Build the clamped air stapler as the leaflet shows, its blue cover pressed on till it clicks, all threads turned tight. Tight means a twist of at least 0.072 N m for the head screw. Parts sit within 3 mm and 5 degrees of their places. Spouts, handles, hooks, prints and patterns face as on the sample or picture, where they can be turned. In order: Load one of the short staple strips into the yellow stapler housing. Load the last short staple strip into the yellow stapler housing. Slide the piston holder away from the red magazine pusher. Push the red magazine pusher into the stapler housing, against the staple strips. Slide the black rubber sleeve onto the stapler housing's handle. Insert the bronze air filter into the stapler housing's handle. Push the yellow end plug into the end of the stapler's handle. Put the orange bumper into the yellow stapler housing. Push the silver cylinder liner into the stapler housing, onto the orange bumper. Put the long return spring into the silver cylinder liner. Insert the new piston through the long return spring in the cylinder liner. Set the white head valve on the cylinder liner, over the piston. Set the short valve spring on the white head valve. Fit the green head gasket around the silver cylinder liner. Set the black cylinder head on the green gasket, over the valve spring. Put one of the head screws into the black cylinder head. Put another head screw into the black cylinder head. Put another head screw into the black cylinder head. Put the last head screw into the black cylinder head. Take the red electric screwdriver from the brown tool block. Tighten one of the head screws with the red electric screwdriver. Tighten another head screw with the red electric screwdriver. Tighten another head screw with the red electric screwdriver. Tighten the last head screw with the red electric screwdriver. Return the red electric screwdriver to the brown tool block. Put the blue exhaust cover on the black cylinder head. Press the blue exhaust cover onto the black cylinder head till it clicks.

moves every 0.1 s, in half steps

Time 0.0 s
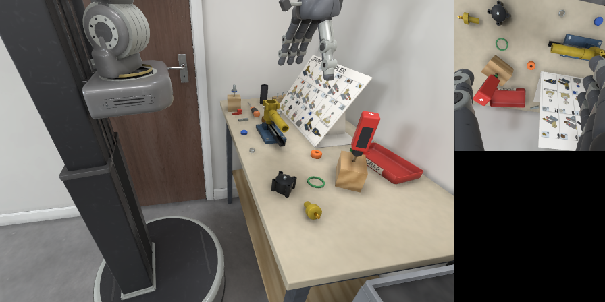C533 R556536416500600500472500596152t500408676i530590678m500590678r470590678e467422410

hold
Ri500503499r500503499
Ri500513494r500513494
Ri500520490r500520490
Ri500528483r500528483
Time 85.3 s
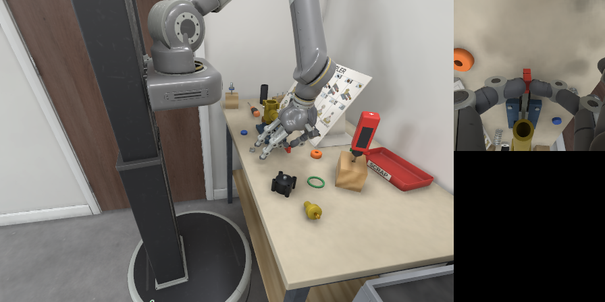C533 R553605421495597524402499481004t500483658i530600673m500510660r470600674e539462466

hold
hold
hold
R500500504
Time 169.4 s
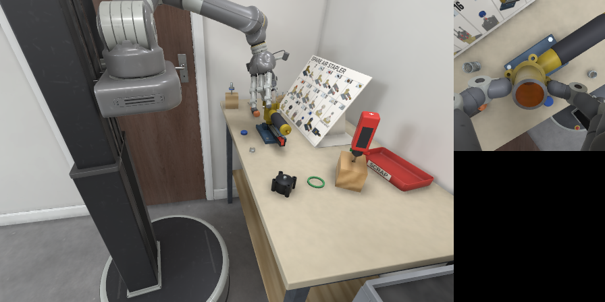C533 R544580476529595486455501411046t500465657i530613666m500534660r470611668e432486507

R496480500508500510500r500511491
R496480500508500510500i500504497
R497482499506500510500i500502498
R497484499506498509500i500501499
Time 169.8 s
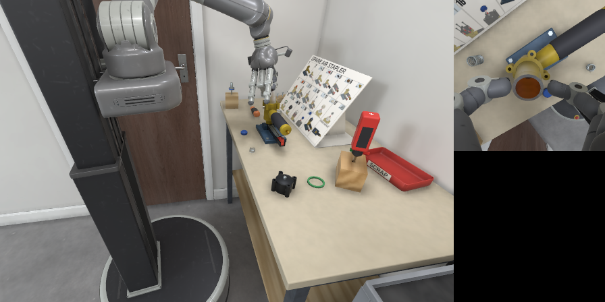C533 R543576476522597492454502411046t500464657i530624657m500534660r470624658e437478505

R497486499505498507500i500501499r500501499
R498492501i500504496
Ri500504497
R500500500
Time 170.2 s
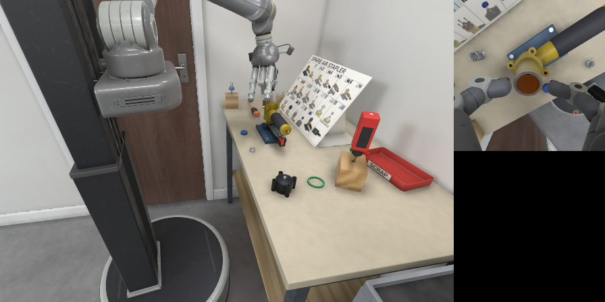C533 R543574476519598494455503411046t500464657i530623658m500534660r470624657e439474504

Ri500502498
hold
hold
Rt500503500m500495500
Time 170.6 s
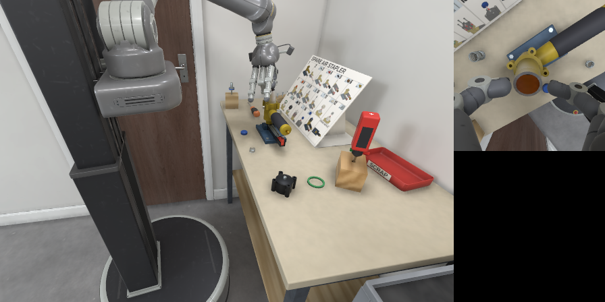C533 R543574476519598494455503411046t500465657i530625656m500534660r470625657e439474504

hold
R500500500t500505500m500495500
Rt500506500m500495500
Rm500495500
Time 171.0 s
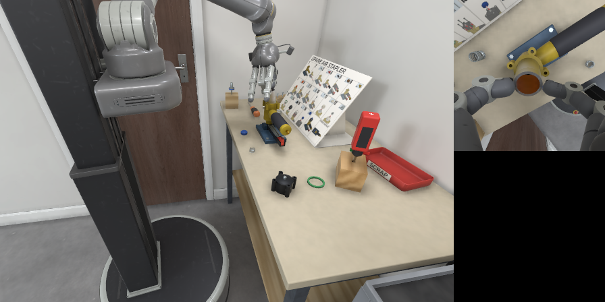C533 R543574476519598494455503411035t500470658i530625656m500527660r470625657e439474504

Rt500504500m500495500
Rt500498500m500495500
Rt500501499i500497502m500495498r500498502
Rt500503499i500496504m500495498r500496503
Rt500505499i500495504m500495498r500495504
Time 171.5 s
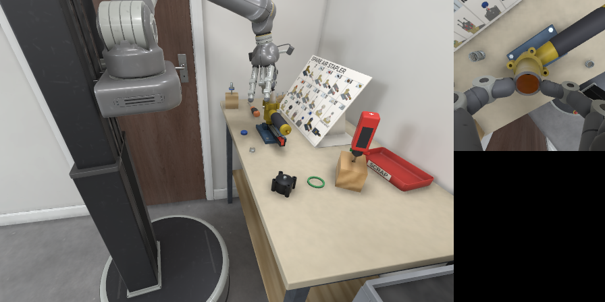C533 R543573476519598494455503411032t500470658i530623658m500524660r470623658e439474504

Rr500496503
Ri500498501r500498502
R500502500
R500502500501500502500r500499501
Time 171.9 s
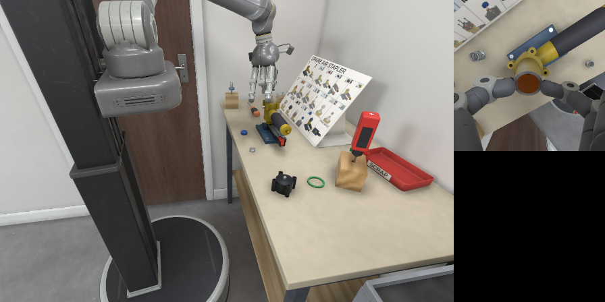C533 R543573476519598494455503411031t500470658i530615665m500524660r470619661e439474504

R502502499502500506500
R506502498503500507500
R507502497504500509500
R506502498502500510500
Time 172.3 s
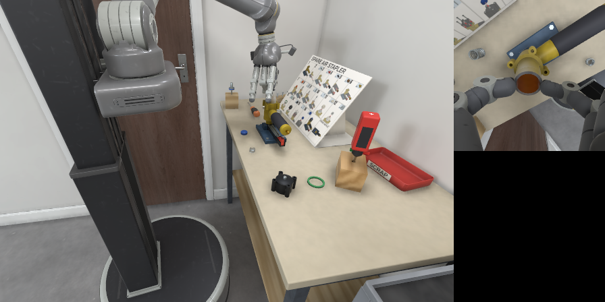C533 R543573476514599496455502411031t500470658i530615665m500525660r470618662e443472502

R507502497501502508500
R507502497503502507500
R507502497504500509500
R507502497504500509500
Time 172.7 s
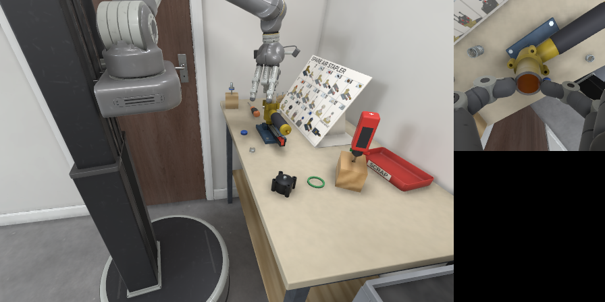C533 R544573476509600497454501411031t500471658i530615665m500525660r470618662e449470501

R507502497504500509500
R506502498503500507500
R506502498503500507500
R506502498502500506500
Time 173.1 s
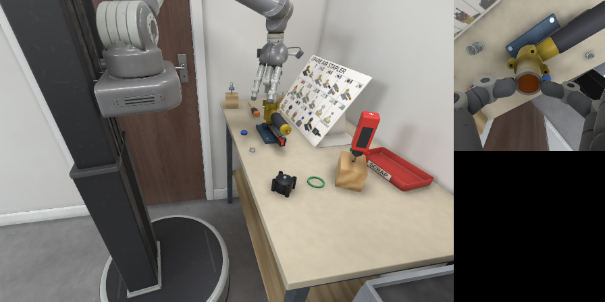C533 R545573476502600500455500411031t500471658i530615665m500525660r470618662e454468499

hold
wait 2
R502500499
Rt500503499i500505496m500496499
R500500500t500501500i500502499m500499500
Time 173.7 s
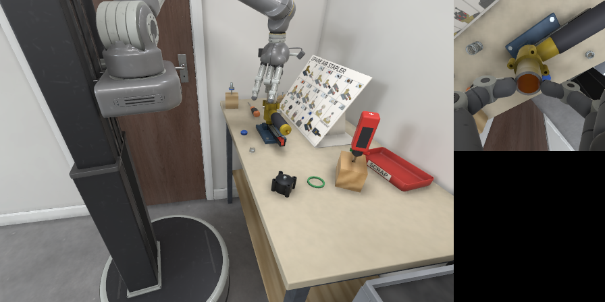C533 R545573476501600500455500411031t500471658i530616665m500525660r470618662e456468499

Rt500499500i500500501m500501500
Rt500497500i500499501m500502500
hold
Rt500499500
Ri500503498m500502500r500502498
Rt500501500i500506495r500504497
Ri500507494r500505496
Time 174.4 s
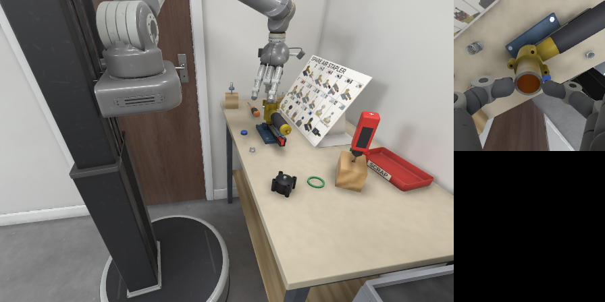C533 R545573476501600500455500411036t500469658i530617664m500528660r470620661e456468499

Ri500505495r500504497
Ri500505496r500502498
R500498500i500505496
R500492500i500505496
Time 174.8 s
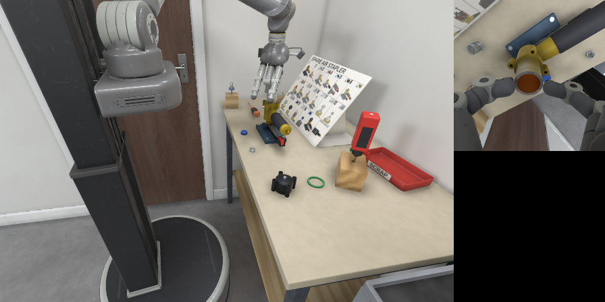C533 R545573476501600500455500411036t500469658i530622659m500528660r470624658e456468499

R500486500i500504497
R502484499
R502488499
R500494500
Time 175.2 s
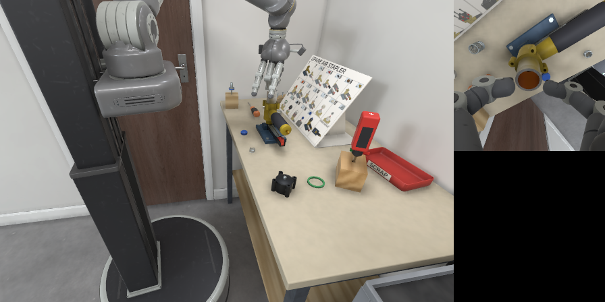C533 R545570475501600500455500411036t500469658i530624657m500528660r470624657e455466498

hold
hold
Rt500505500m500496500
Rt500508500m500493500
Rt500507497i500497502m500489495r500498502
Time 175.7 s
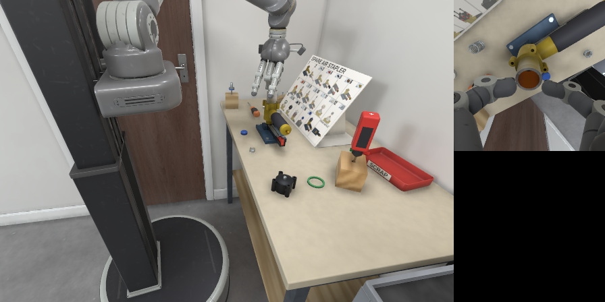C533 R545570476501600500455500411029t500473658i530624657m500525660r470624657e455466498

Rt500501500i500501500m500497500r500501500
Rt500502500m500496501
hold
Rt500503500
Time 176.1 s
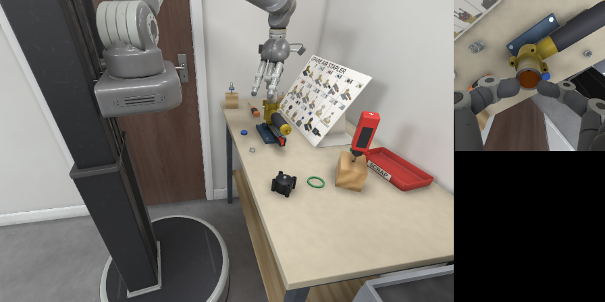C533 R545570476501600500455500411020t500476658i530625657m500519660r470624658e455466498

Rt500504500
Rt500510495i500496504m500484491r500499501
Rt500502500i500500501m500499500r500501499
Rt500505497i500497502m500492496r500499500
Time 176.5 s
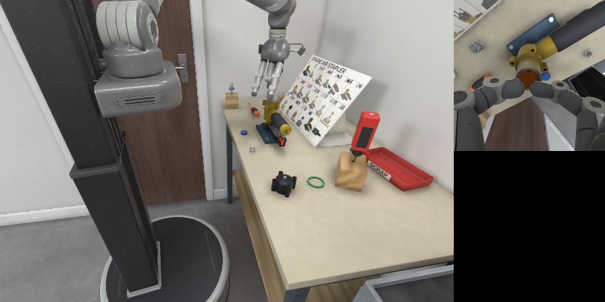C533 R545570476501600500455500411004t500482656i530624658m500510656r470623658e455466498

Rt500498502i500501499m500508504r500502498
Ri500502498r500503497
Ri500503497r500503497
Ri500504496r500505496
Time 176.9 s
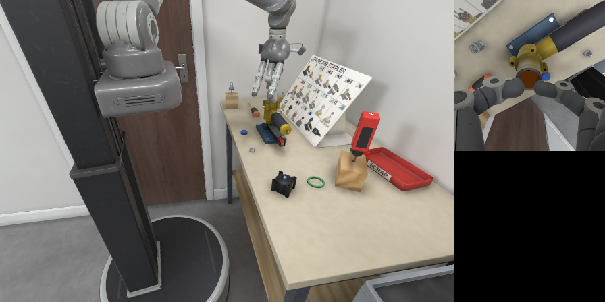C533 R545570476501600500455500411012t500481657i530621660m500517660r470621660e455466498

Ri500504496
R500506500i500503497
R500512500r500503497e505514507
R500516500
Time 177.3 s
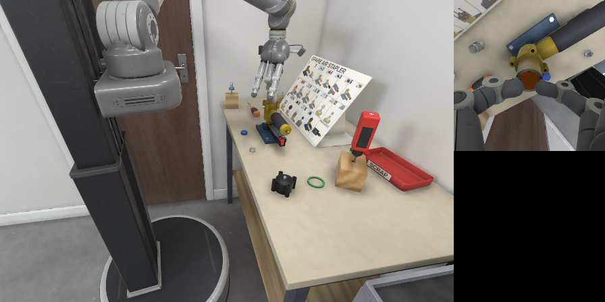C533 R545571476501600500455500411014t500480658i530620661m500517660r470623658e455467499

R499518498i500503497
R499518498r500503497
R499522498i500503497
R500528500t500499502i500503497
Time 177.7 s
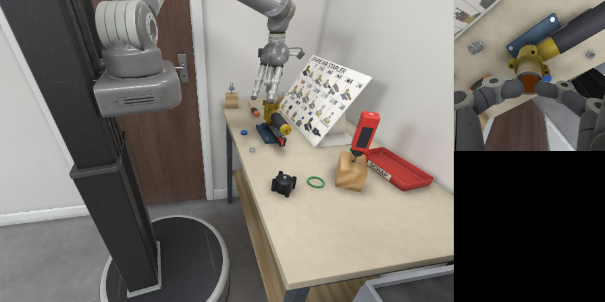C533 R545574476501600500455501411012t500481656i530618663m500516658r470622659e456469500

R499532498499500503500i500506494m500501502r500502498
R497534499t500503500i500505496m500495499r500500499
R499536498t500507498i500501499m500488496r500497503
R497536499t500510496i500496503m500485493r500494505
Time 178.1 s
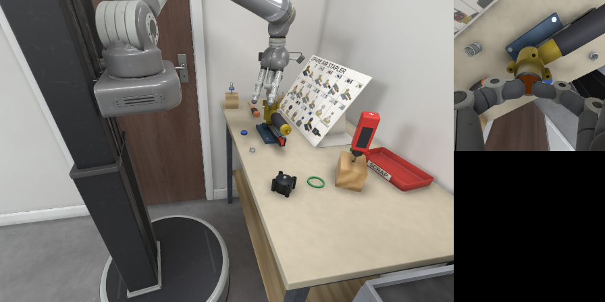C533 R545577476500600500455501411003t500484654i530620662m500510654r470619662e457471500

R497534499t500506499i500492506m500492498r500493505
R498534501t500501502i500492506m500501503r500492506
R500534500t500498503i500492505m500503505r500493505
R500534500t500497503i500492505m500505505r500493505
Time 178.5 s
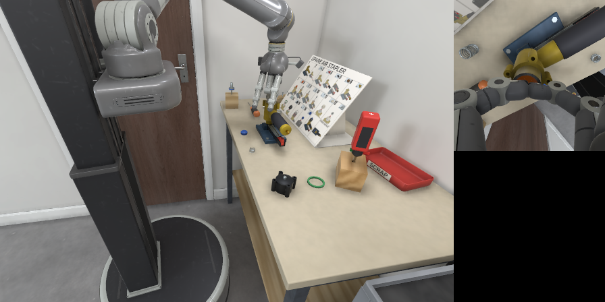C533 R545581475500600500455500411000t500488653i530610668m500507652r470611668e458473501

R500536500t500495504i500494504m500506506r500496503
R499536503i500495503m500507506r500500499
R499534503t500494505i500499500m500507507r500504497
Ri500503498m500508507r500507495
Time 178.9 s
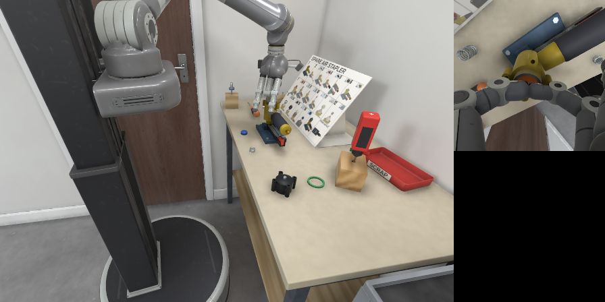C533 R545583475501600501455501411000t500488652i530603673m500508652r470606672e459474501

R499534503i500506496r500510493
Ri500507495r500510493
Rt500493506i500507495m500508508r500508494
R498532501i500506496r500505496
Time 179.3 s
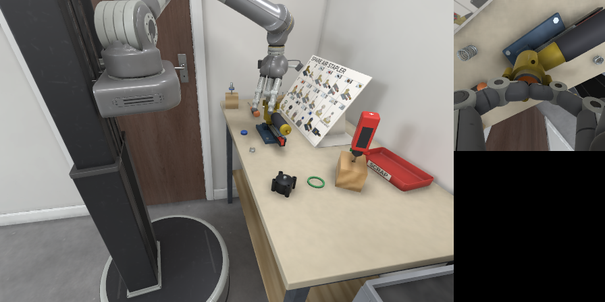C533 R545583475501600501455501411000t500488651i530611667m500508651r470616664e459474501

R498522501t500492507i500507496m500509509r500504496
R498508501t500491507i500509493m500512509r500505496
R499496503t500489507i500509492m500513509
R498486501t500490505i500507494m500513507
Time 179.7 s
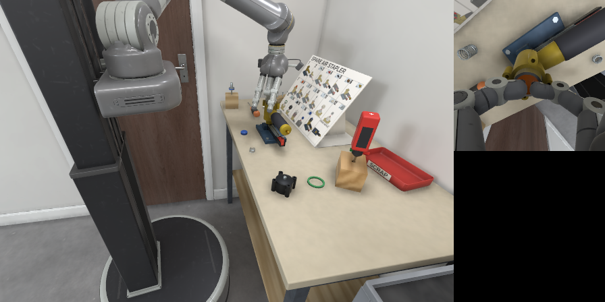C533 R545582476500600500455500411006t500483655i530620661m500513656r470619662e458473501

R500480500t500491504m500512506r500505496
R501480497t500496502r500504496
R500486500t500499500m500501500
Rm500498499
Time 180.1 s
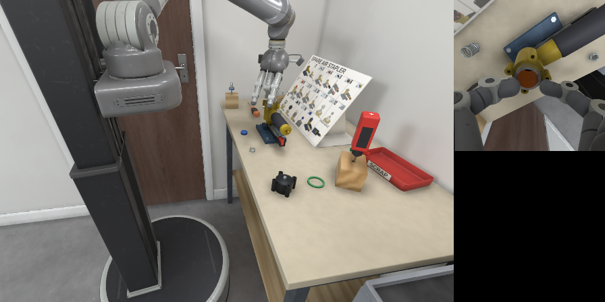C533 R545578475500600500455500411025t500476658i530625657m500524661r470623658e457471500

hold
hold
R499486498
R500468500e490488496
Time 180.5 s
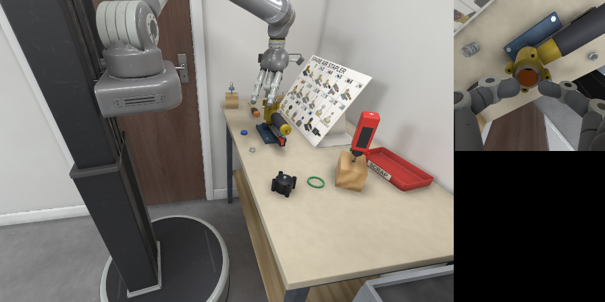C533 R545577476500600500455500411022t500476657i530625657m500521660r470624657e457470500

R500458500
R502454499t500496501m500504500
R504448505500494500500t500494500m500506500
R508448510500486500500
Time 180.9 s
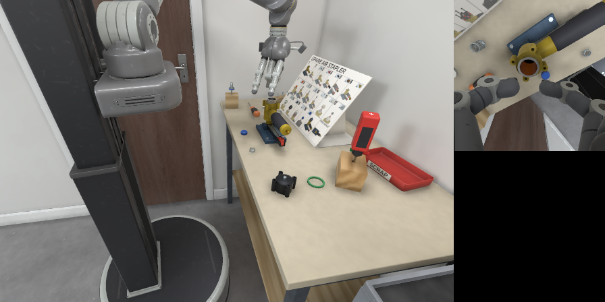C533 R545567476500600500456500410027t500474658i530625657m500524660r470624657e454465497

R516472517498476501500
R524504527498468501500
R530526538498464501500
R530534544499462503500
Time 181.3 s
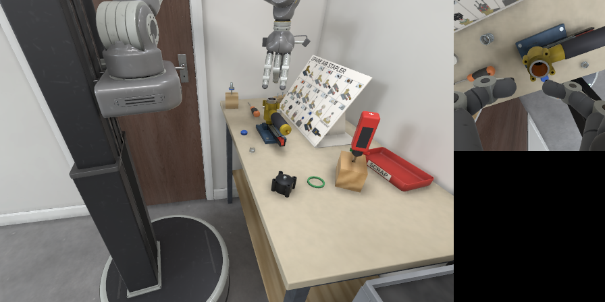C533 R549564481500600499474499403033t500471657i530625657m500527660r470624657e458463496

R533544549501462502500
R535554555502462499500
R533564562502462499500
R531570567502464499500e533554517
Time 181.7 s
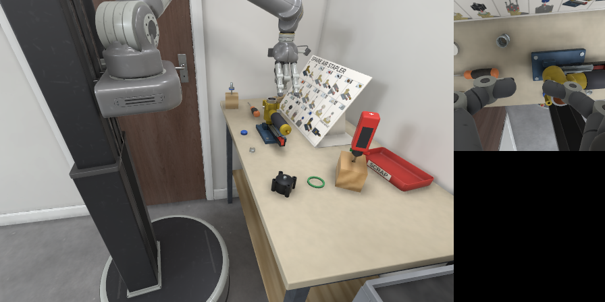C533 R557577494499600498507498400034t500471657i530625657m500527660r470624657e467470497

R525572563502470499500
R515566554504476499500
R509550539503484497500
R506532526503490497500
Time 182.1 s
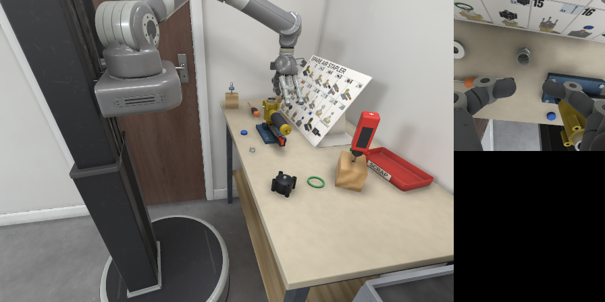C533 R562591506499600499526499403034t500471657i530625657m500527660r470624657e472481500

R503516514
hold
hold
hold
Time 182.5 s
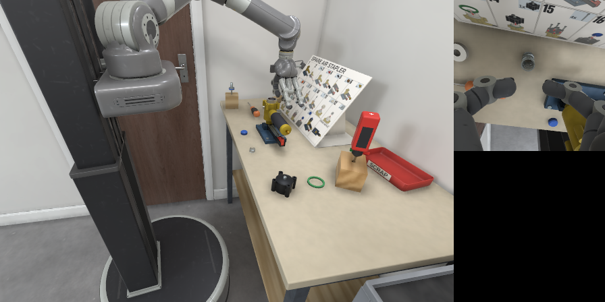C533 R562593507500600500528500404034t500471657i530625657m500527660r470624657e473482500

R500518500
R500536500
R499548498
R499550498
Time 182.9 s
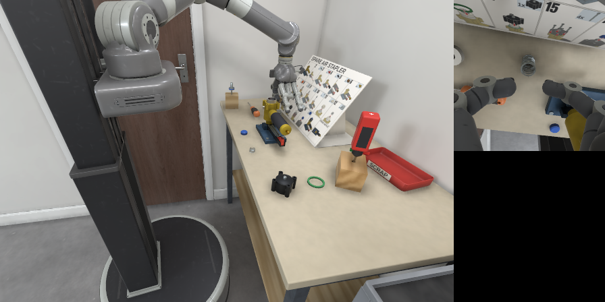C533 R562599507500600500528500404034t500471657i530625657m500527660r470624657e474485501

R499544498
R500532500
R500524500
R500520500e501518504
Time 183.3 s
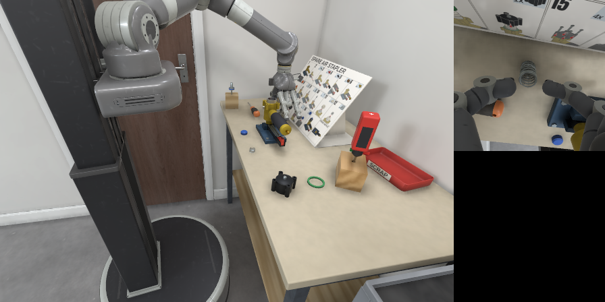C533 R562607508500600500528500404034t500471657i530625657m500527660r470624657e476490502

R499514498e500516504
hold
hold
hold
Rt500506501m500495500
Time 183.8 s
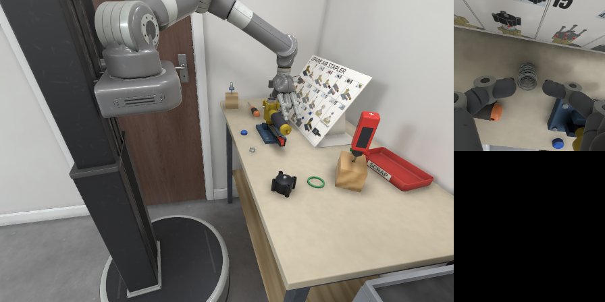C533 R562609507500600500528500404034t500471657i530625657m500527660r470624657e476492502

hold
Rt500506500m500495500
Rm500495500
Rt500502500m500495500
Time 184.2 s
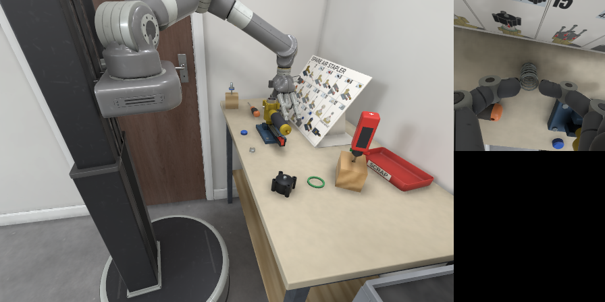C533 R562609507500600500528500404023t500476658i530625657m500522660r470624657e476492502

Rt500502500m500495500
Rt500499499m500499499
R500500500t500500498i500497503m500496497r500497503
Rt500501498i500493506m500496497r500493506
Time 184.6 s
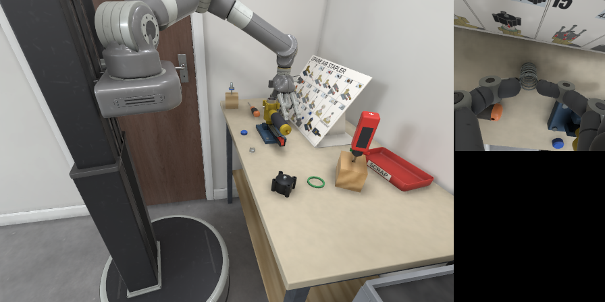C533 R562609507500600500528500404020t500476658i530624657m500519660r470624657e476492502

Rt500503499i500493506m500496499r500493506
Ri500492506r500492506
Ri500492506r500492506
Ri500492506m500496499r500492506
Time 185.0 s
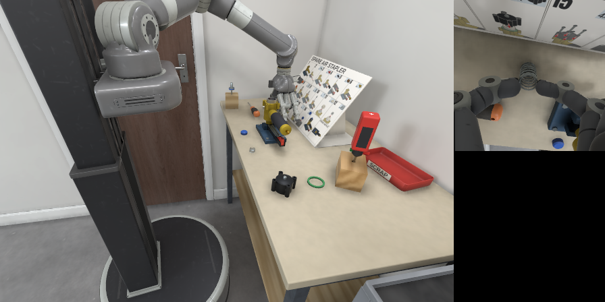C533 R562609507500600500528500404019t500476658i530615665m500519660r470615665e475492502

R500498500t500504499i500492505r500492505
R500490500i500494504r500492505
R500478500
R500464500i500495503m500494497r500494504
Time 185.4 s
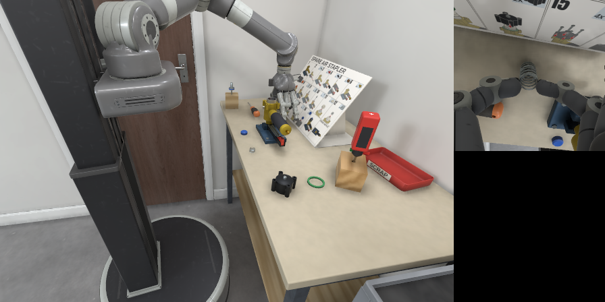C533 R562606507500600500528500404019t500477658i530607670m500519660r470606671e475490502

R499450496500498500500t500503498i500497502
R494434490500492500500
R489420477500488500500i500498501m500494498r500499500
R483414462500484500500i500499500r500501499
